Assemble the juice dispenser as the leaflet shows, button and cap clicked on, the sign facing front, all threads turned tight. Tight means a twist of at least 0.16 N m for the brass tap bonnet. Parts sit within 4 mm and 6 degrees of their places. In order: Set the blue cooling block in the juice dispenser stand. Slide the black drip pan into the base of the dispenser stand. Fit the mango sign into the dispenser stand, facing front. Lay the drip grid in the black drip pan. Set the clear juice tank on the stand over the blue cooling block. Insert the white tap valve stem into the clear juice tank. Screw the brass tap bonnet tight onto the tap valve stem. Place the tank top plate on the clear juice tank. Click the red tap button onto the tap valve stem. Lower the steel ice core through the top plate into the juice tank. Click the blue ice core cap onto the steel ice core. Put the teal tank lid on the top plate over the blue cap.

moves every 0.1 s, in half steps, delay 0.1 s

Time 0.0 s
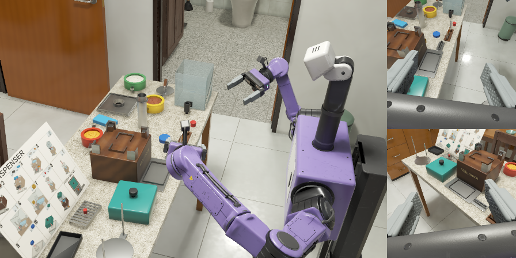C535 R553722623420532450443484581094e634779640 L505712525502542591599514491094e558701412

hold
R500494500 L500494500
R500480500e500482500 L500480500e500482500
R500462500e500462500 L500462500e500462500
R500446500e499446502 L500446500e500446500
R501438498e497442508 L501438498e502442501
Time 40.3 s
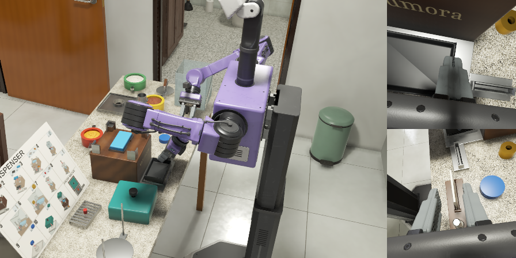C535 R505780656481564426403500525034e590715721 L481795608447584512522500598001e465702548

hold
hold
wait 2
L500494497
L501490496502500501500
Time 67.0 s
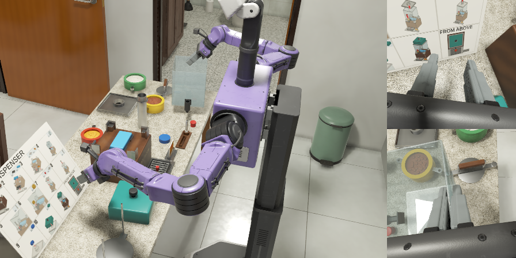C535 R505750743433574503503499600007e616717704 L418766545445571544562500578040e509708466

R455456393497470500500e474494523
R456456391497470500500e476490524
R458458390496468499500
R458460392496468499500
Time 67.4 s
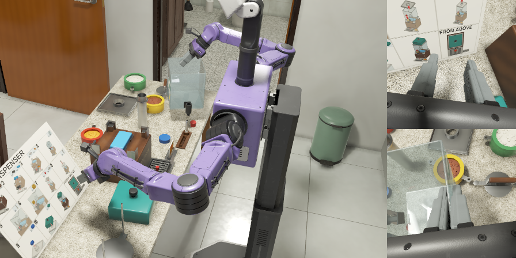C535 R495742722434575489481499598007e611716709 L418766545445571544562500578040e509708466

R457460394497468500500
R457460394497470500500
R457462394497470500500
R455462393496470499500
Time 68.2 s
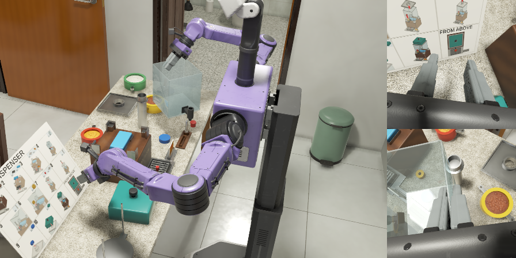C535 R480731687443574466449500586007e591713721 L418766545445571544562500578040e509708466

R446464401497472498500
R443464401497472498500
R442466403497472498500
R439466406497474500500e382472498
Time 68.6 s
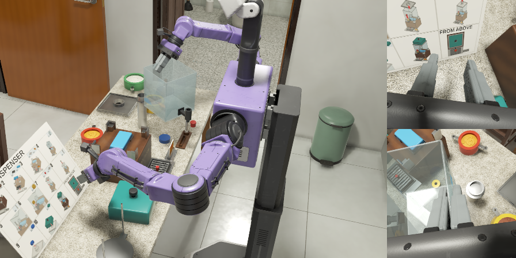C535 R469724668451575455433500574007e567706726 L418766545445571544562500578040e509708466

R438468407497474500500
R437472406498474499500
R435474405498474499500
R434476406498476499500
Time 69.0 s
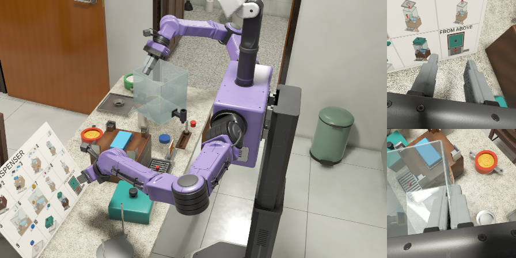C535 R459720653458575448423500563007e551702724 L418766545445571544562500578040e509708466

R434478406497476498500
R434482406497476498500
R434484406498476499500
R433486408497476500500
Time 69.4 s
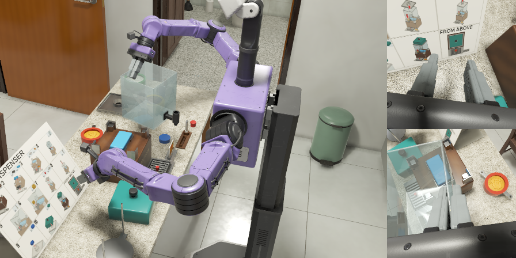C535 R447717636467575443414500551007e531697717 L418766545445571544562500578040e509708466

R433486408498476499500
R433488408497478498500
R433490408497478498500
R434498409498478499500
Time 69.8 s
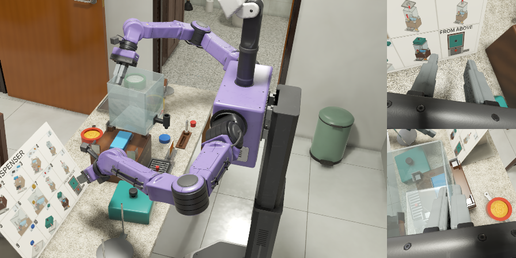C535 R434715618477575438406501535007e510694699 L418767545445571544562500578040e509708466

R438508415498478499500
R450524435498484499500
R467536458498490499500
R485530483
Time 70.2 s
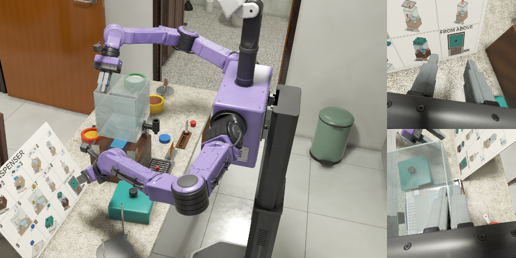C535 R424717603485575435403500523007e500695684 L418767545445571544562499578040e509708466

hold
R501500506
R503498502498500496500
L501500498
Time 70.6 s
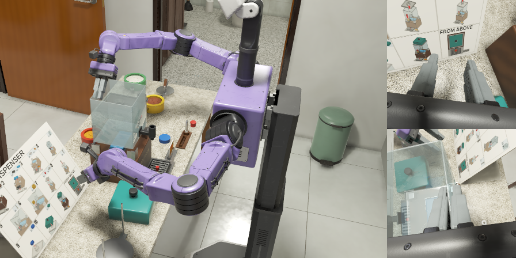C535 R422720602485575435402500522007e499696683 L418766545445571544562500578040e509708466

hold
R503500502498500493500
R505504504
R503508502498500493500
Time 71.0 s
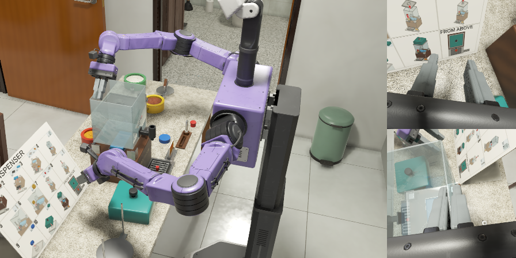C535 R422721602486574435402500522007e499697683 L418767545445571544562499578040e509708466

R503510500
R503510500
R504510501498500496500
R503510502
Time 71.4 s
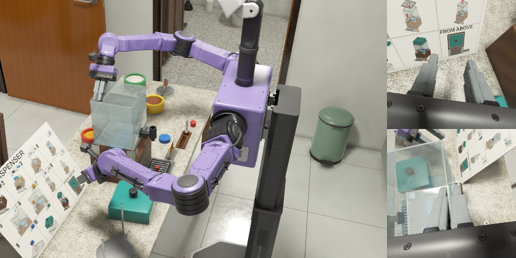C535 R422723602487574434402502522007e499698683 L418767545445571544562500578040e509708466

R503510502
R503512500
R503512500
R504512498
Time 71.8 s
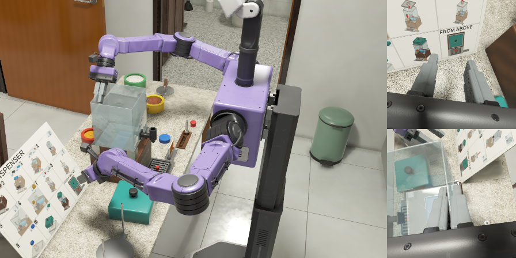C535 R422725602487574434402502522007e499699683 L418767545445571544562500578040e509708466

R503508500
R503506500
hold
R499498502
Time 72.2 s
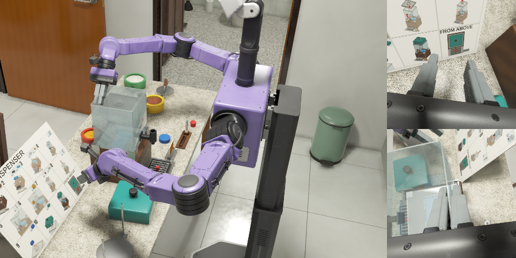C535 R422726602486574434402502522007e499700684 L418766545445571544562500578040e509708466

hold
R502498501
R503498500
hold
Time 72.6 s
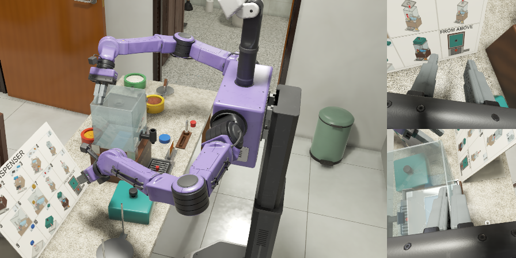C535 R422726602487574434402502522007e499700683 L418767545445571544562500578040e509708466

hold
R503500500498500499517
hold
hold
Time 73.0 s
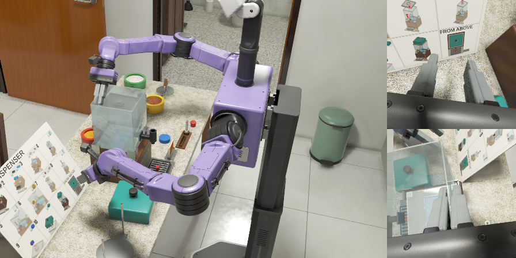C535 R422726602487574434402502522019e499699683 L418767545445571544562500578040e509708466

hold
R501494506
R504476521
R508454542500500500500
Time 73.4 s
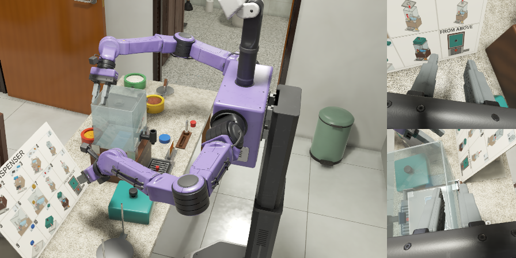C535 R423726602487574434402503522024e499699684 L418767545445571544562500578040e509708466

R513432561
R518424573
R525428578
R539450580500498500500
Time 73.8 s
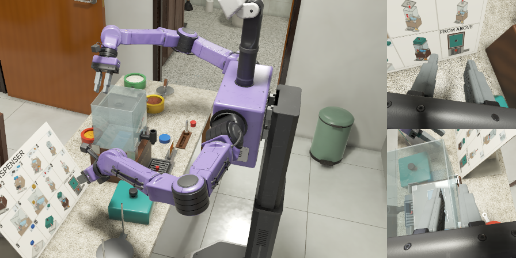C535 R425714613487574434402503522024e504694690 L418767545445571544562500578040e509708466

R557488579500496500500
R575522580502492501500
R587548577503492500500
R592560573501492498516
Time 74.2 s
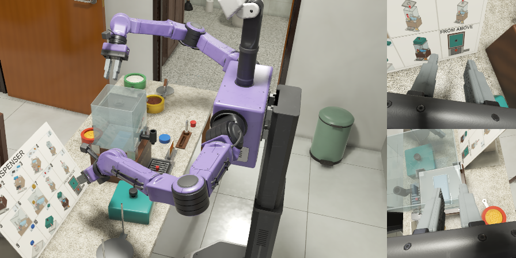C535 R433712625488574434402502520024e511694700 L418767545445571544562499578040e509708466

R593568569501492498500
R593572566501490498500
R593574563503490500500
R593574563501492498500
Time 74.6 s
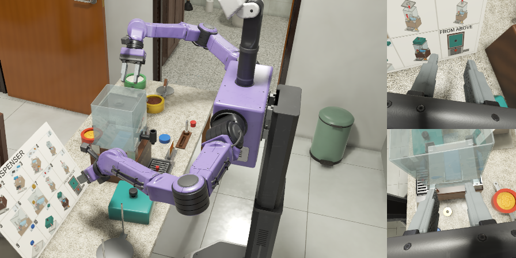C535 R451724639491575434401501515040e530702717 L418767545445571544562499578040e509708466

R593576563501492498500
R591576565501492498500
R591576562503490500500
R591576562503490500500
